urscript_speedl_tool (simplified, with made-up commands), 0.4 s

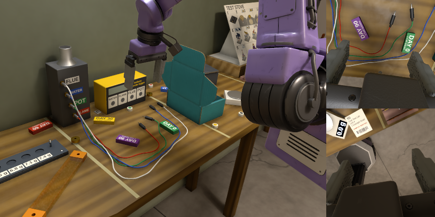R 556 167 1142, 0 100 0, 86 0 51, 94. L -34 320 763, -9 99 10, 75 0 66, 94. Base. Camera 510, 3 47 88, 100 -7 0

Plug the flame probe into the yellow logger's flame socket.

right: speedl(in_tool([0.000, 0.000, 0.000, 0.00, 0.00, 0.00]), a=5)
right: rq_move(0)
left: speedl(in_tool([0.032, 0.105, 0.115, 0.02, 0.09, -0.12]), a=5)
left: rq_move(0)
set_base([0.000, 0.000, 0.000])
